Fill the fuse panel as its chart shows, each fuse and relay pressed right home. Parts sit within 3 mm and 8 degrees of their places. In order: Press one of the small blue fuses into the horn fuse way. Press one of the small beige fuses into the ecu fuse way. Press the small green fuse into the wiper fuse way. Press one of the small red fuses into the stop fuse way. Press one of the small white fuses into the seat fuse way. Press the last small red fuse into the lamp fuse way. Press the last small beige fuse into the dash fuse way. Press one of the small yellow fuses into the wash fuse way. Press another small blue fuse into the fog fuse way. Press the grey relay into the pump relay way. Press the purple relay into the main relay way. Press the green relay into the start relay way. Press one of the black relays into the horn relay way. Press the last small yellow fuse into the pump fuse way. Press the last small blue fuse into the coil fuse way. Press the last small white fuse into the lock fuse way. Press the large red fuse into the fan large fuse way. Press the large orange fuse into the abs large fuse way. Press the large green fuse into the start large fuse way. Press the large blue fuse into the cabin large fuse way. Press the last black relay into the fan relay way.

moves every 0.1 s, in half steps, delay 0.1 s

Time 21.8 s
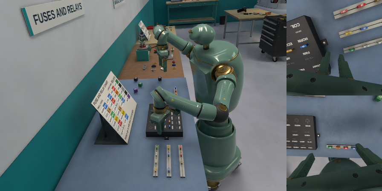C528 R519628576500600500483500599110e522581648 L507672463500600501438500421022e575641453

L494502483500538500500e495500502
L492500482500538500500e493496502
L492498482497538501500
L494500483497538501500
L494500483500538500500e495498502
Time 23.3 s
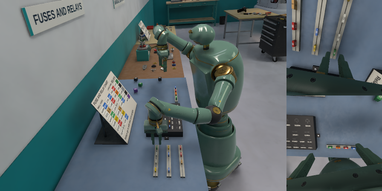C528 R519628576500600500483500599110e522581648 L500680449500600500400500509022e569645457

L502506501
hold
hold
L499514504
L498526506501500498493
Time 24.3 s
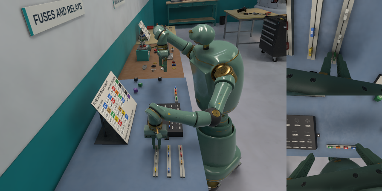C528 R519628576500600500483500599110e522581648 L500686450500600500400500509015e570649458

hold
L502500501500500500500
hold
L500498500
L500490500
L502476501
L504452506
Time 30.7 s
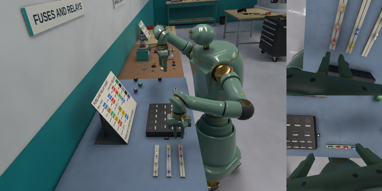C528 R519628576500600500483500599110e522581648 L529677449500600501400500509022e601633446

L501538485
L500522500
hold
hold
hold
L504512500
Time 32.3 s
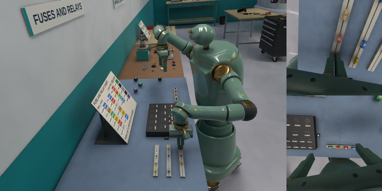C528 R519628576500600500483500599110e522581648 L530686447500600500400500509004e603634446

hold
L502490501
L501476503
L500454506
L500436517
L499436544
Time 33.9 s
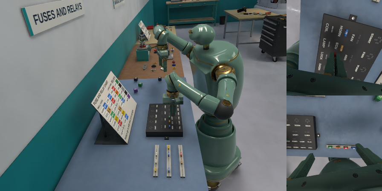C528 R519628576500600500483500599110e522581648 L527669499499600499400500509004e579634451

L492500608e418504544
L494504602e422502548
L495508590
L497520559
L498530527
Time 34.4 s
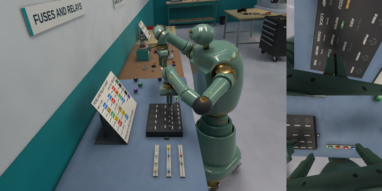C528 R519628577500600500483500599110e522581648 L525671525500600499400500509004e558635463

L499522508
hold
hold
hold
L503500499
L503504499501502498500
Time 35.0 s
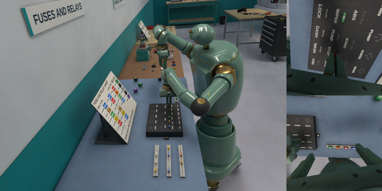C528 R519628576500600500483500599110e522581648 L524674527500600500400500509004e556638465

L503508499
L503510499503500499500
L500510500
L500510500500500500500
L502510501
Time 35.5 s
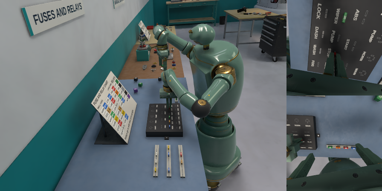C528 R519628576500600500483500599110e522581648 L525677527501600501400501510004e557640464

L502512501
L502514501
L502514501
L502512501
hold
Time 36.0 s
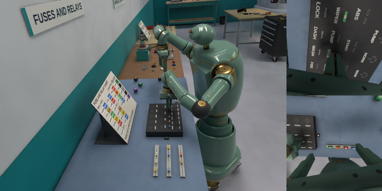C528 R520628576500600500483500599110e522581648 L525679527500600501400500510004e558641464

hold
L502504501
L502498501
L502496501
hold
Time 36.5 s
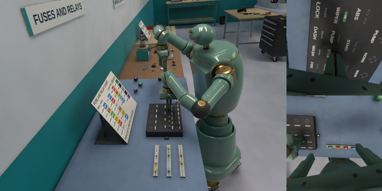C528 R519628576500600500483500599110e522581648 L525678527501600501400501510004e557641464

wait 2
R494494523 L502498501500500500515
R486486548 L502500501500500500511
R478482571
R475484578 L502498501
R481502557 L500486500
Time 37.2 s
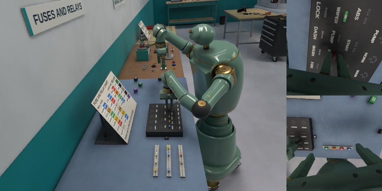C528 R516626586500600499483501599110e523581657 L525679527501600501400501510015e557641464

R491520531 L500472496
R498518512 L497464480
R500506504 L491462460500500500507e517480483
L484476434e533494474
L477492413e546504468
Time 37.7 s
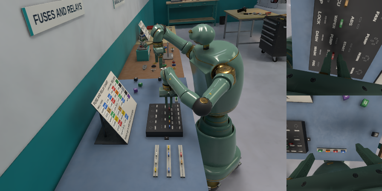C528 R514628594500600500483500599110e524583665 L524671523501600501400501510021e559636462

L475502401e549510471
L475504401
L475502401497500501500
L473502400
L474502399
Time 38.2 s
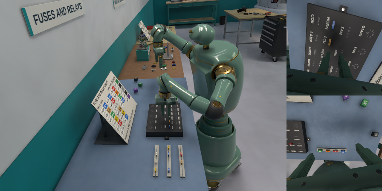C528 R514628594500600500483500599110e524583665 L516671494501600501400501510022e573638454

L474502399
L473502400e510512497
L473504400e501516503
L473504400
L475502401
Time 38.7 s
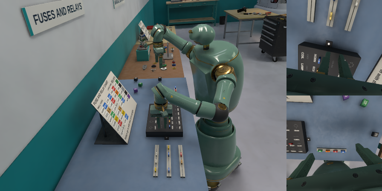C528 R514628594500600500483500599110e524583665 L509672470501600501401501510022e575640453

L473502400e482498508
L472504402497500503500e474496512
L474518414
L481534431
L489542460
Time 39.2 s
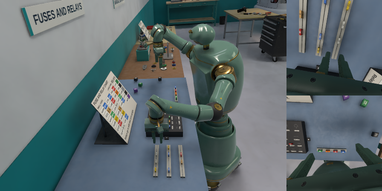C528 R514628594500600500483500599110e524583665 L501674443501600501400500510022e569640456

L495538483
L497522497
hold
hold
hold
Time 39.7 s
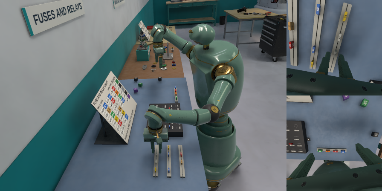C528 R514628594500600500483500599110e524583665 L500682438500600501400500510022e567644458

L500512500
L497526501498498499493
L497522503
L500512500
hold
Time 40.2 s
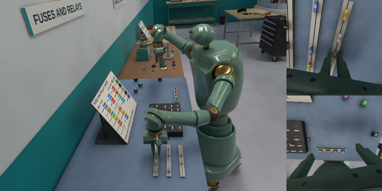C528 R514628594500600500483500599110e524583665 L499686438501600500400501509015e567646459

hold
hold
L500498500500500500485
hold
hold
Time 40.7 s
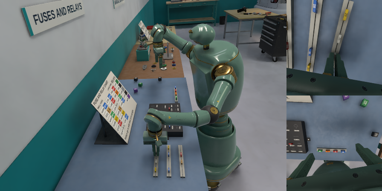C528 R514628594500600500483500599110e524583665 L499686438500600500400500509004e567646459

hold
L502494501
L502484501
L502466505
L503444510
L507434528
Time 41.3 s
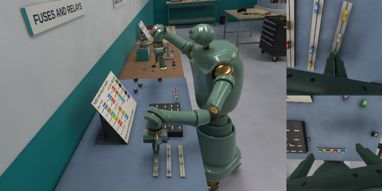C528 R514628594500600500483500599110e524583665 L499683438500600500400500509004e567644459

L515438559
L523458583
L525480599
L528496604
L529500607
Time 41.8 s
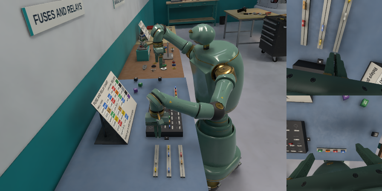C528 R514628594500600500483500599110e524583665 L503670455500600498400500509004e572638454

L529500607
L527500606
L527500606
L527498606
L527498606
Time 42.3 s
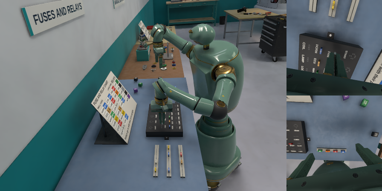C528 R514628594500600500483500599110e524583665 L511670483500600499400500509004e573636453

L527500606e466500517
L527500606e460502521
L526500608
L526498608
L529498607
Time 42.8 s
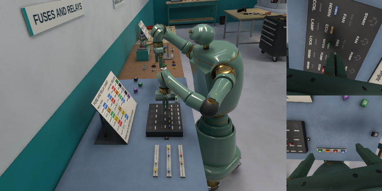C528 R514628594500600500483500599110e524583665 L518670511500600499400500509004e564634459

L528500604
L525504599
L519514575e457512542
L512528543
L505528517
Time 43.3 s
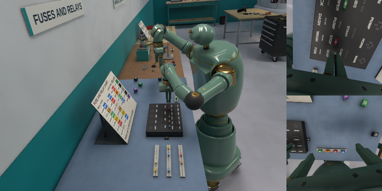C528 R514628594500600500483500599110e524583665 L525672537500600499400500509004e548634472

L502514505502500501500
hold
hold
hold
hold
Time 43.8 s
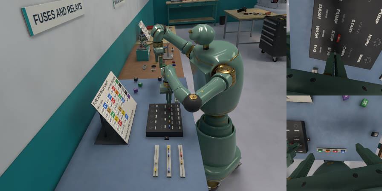C528 R514628594500600500483500599110e524583665 L526675539500600499400500509004e549636472

L500502500
L500504500503502499500
L503508499
L503508499
L502508501
L500510500
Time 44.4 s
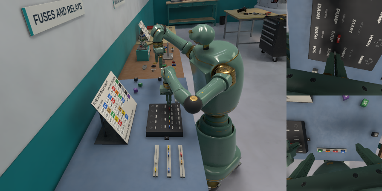C528 R514628594500600500483500599110e524583665 L526677538501600501400501510004e549638471

L500512500
L500510500
L500508500
L500508500
hold
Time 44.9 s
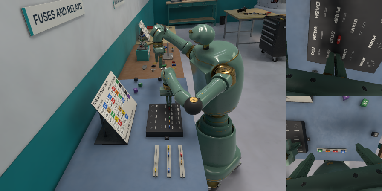C528 R514628594500600500483500599110e524583665 L526679538501600501400501510004e550640472

L500506500
hold
hold
L500506500
L500508500
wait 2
L500502500
L500498500
hold
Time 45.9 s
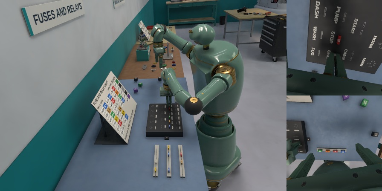C528 R514628594500600500483500599110e524583665 L526679538501600501400501510004e550640472

hold
hold
L500500500
L500502500
L500506500
L500508500
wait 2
L500502500
L500496500
hold
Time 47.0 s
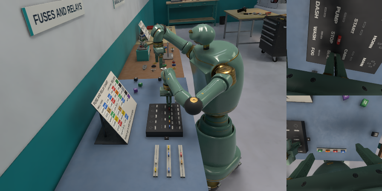C528 R514628594500600500483500599110e524583665 L526679538501600501400501510004e550640472

hold
L500486500
L500478500
L502476501
L502480501
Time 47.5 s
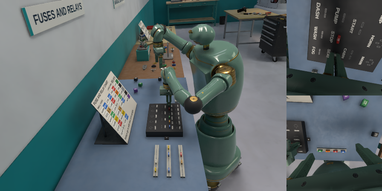C528 R514628594500600500483500599110e524583665 L526676538501600501400501510004e549637471

hold
L502496501
hold
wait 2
L500504500
L501508498
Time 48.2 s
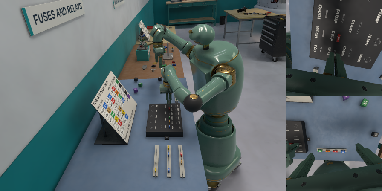C528 R514628594500600500483500599110e524583665 L526674538501600501400501510004e549635471

L501510498
L502512501
L502512501
L502510501
L502510501e502516501
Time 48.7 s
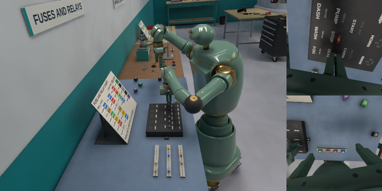C528 R514628594500600500483500599110e524583665 L526677538501600501400501510004e549638471

L502510501e504518501
L502508501
L500508500
hold
hold
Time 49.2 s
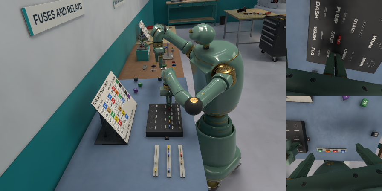C528 R514628594500600500483500599110e524583665 L526679538500600501400500510004e550640472

hold
L500506500
L500508500
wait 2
L500502500
L502498501
L502496501
hold
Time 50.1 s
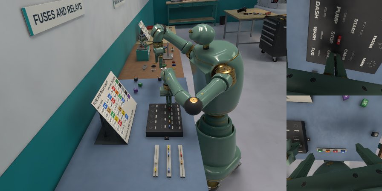C528 R514628594500600500483500599110e524583665 L526679538501600501400501510004e550640472

hold
L500498500
L500502500
L500504500
R500500500 L500508500
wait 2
L502502501
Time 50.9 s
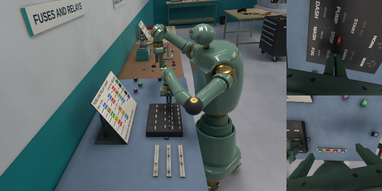C528 R514628594500600500483500599110e524583665 L526679538501600501400501510004e550640472

L502498501
L502496501
hold
hold
L500488500
L502478501
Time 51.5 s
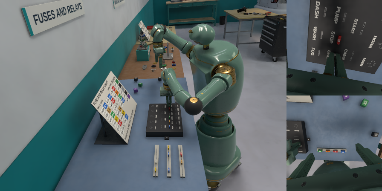C528 R514628594500600500483500599110e524583665 L526679538501600501400501510004e550639472

L502476501
L500480500
L501488498
hold
hold
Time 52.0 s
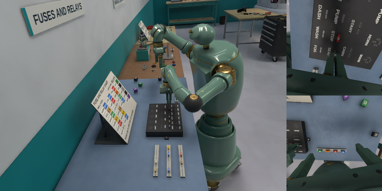C528 R514628594500600500483500599110e524583665 L526675538501600501400501510004e549636471

hold
L499502502
L501506503
L501508503
L502508501
L500508500
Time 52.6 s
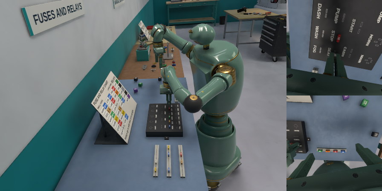C528 R514628594500600500483500599110e524583665 L526676539501600501400501510004e549637472

L500510500
L502510501
L502508501
L502506501
L500508500
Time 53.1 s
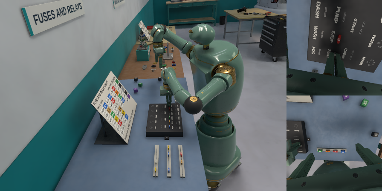C528 R514628594500600500483500599110e524583665 L526679539501600501400501510004e549639472

L500508500
L500510500
L502510501
hold
hold
hold
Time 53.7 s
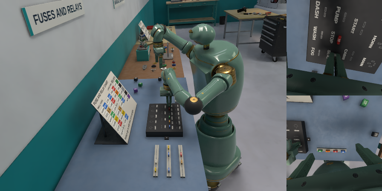C528 R514628594500600500483500599110e524583665 L526679538500600500400500510004e550639472

L501502503
L501498503
L501496503
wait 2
L501498503
L501502503
L501504503
L501508503
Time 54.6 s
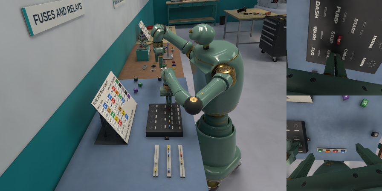C528 R514628594500600500483500599110e524583665 L526679538501600500400501510004e550639472

Le502518501
L501510503
hold
hold
L501504503
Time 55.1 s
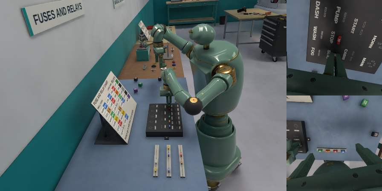C528 R514628594500600500483500599110e524583665 L526680538500600500400500510004e550640472

L501498503
L501496503
hold
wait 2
L501488503
L501478503
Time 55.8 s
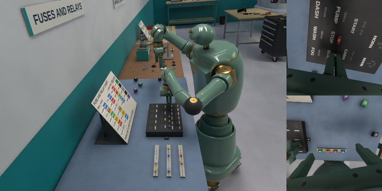C528 R514628594500600500483500599110e524583665 L526679538501600500400501510004e550640472

L502474501
L502480501
L502488501
hold
hold
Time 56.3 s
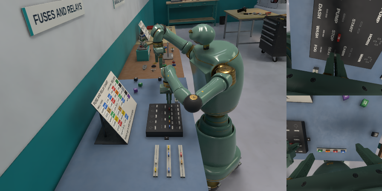C528 R514628594500600500483500599110e524583665 L526675539501600501400501510004e549636472

L500500500
hold
L500500496
L500502494500498500500
L500506496
L501508498
L502510501
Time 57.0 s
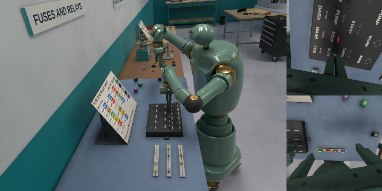C528 R514628594500600500483500599110e524583665 L525676538501600501400501509004e550637471

L502510501
L502510501
L500510500
L500510500
L502510501
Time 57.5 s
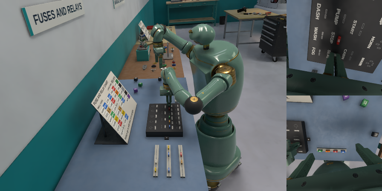C528 R514628594500600500483500599110e524583665 L526679538501600501400501509004e550639471

L502510501
L502512501
L501510498
hold
L501508498500500500500
